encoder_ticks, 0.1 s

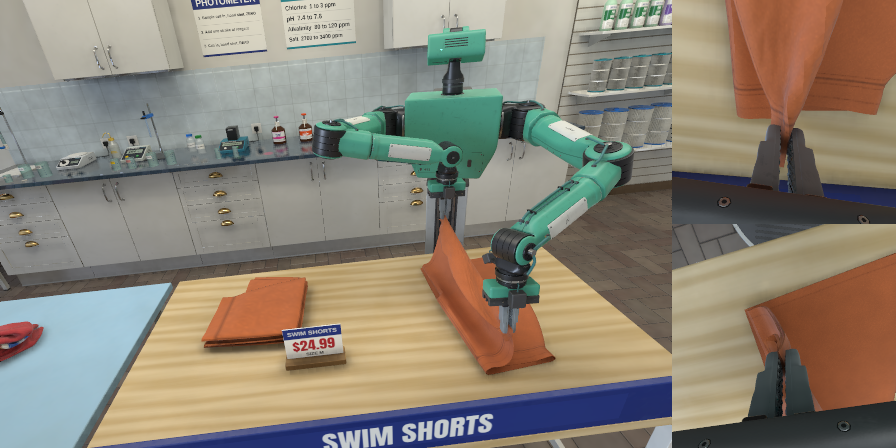R joints 96 17 -103 129 -92 78 -84, 348 -5 215, 0 0 -100, -28 96 -1, 4. L joints 85 22 -104 67 84 -70 63, 746 155 113, 13 5 -99, -28 96 1, 8. Torso joints 705. Base. Camera 1474 -4 741, -85 -29 -44, -29 95 -8
3145,2237,881,3515,998,2939,1090,4,3012,2300,869,2805,3001,1252,2770,8,705,0,0,2048

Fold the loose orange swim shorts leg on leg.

3145,2236,881,3515,998,2939,1091,0,3013,2301,868,2807,3001,1252,2770,8,705,0,0,2048
